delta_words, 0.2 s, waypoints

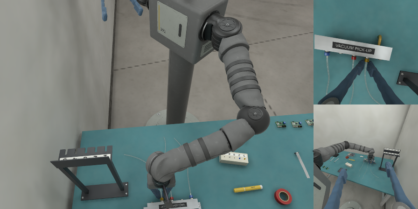R -130 447 746, 37 40 -84, -88 -13 -45, 124. L 8 938 235, 1 100 -10, -100 0 -8, 9. Camera 977, -1 81 59, 100 1 0

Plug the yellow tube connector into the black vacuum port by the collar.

R near 1 L right 2 near 6 tipnear 1 close 1
